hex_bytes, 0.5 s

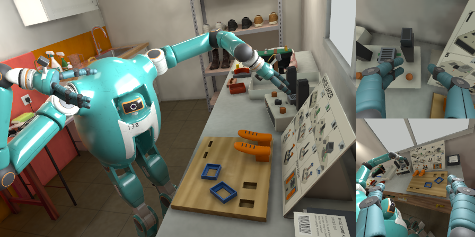R -312 198 732, 91 37 16, 3 34 -94, 126, tips 0 -75 146, 12 74 147, -12 74 147. L 360 445 1006, 66 75 -9, -15 1 -99, 49, tips 0 34 145, 12 -33 147, -12 -32 147. Base. Camera 644, -9 44 89, 98 20 0

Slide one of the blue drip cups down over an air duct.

8008008008008008000008008008008008008008008008004AFC8C69F626845A5976380080C802800800800800800800800800800
